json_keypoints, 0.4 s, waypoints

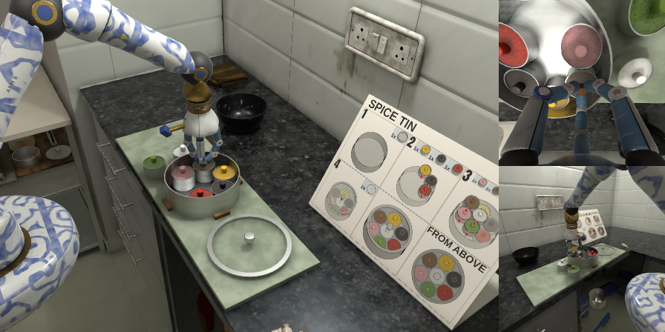R 567 65 74, 1 0 -100, 51 86 0, 8, tips 0 -12 146, 11 6 146, -11 6 146. Base. Camera 179 -788 766, 42 68 -61, 85 -52 0
{"arm": {"points": [566.7, 65.4, 194.1, 560.1, 52.8, 74.1, 574.6, 77.3, 74.1], "thumb": [0.0, -12.0, 145.6], "index": [10.8, 5.9, 146.5], "middle": [-11.0, 5.8, 146.4]}, "base": [0.0, 0.0, 0.000]}

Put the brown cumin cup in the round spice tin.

{"arm": {"points": [566.5, 65.5, 192.2, 562.3, 56.5, 72.2, 572.5, 73.8, 72.2], "thumb": [0.0, 0.4, 139.2], "index": [-7.6, -3.6, 135.5], "middle": [7.4, -3.3, 135.4]}, "base": [0.1, 0.0, 0.000]}
